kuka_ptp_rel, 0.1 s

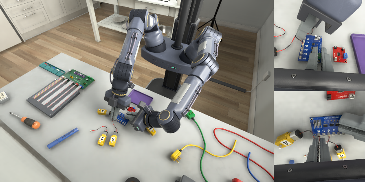R joints -24 72 -17 42 -14 49 24, 740 -24 30, 45 -1 -90, 1 100 0, 3. L joints 6 82 18 23 21 79 82, 698 27 22, 0 -85 -53, -100 0 0, 6. Torso joints 425. Camera 989 257 610, -57 -35 -74, -52 85 -1

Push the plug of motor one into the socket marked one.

R: PTP_REL {A1 -0.41, A2 -0.39, A3 -0.20, A4 0.67, A5 -0.44, A6 -0.11, A7 -0.45}
R: GRIP(15.2)
L: GRIP(4.3)
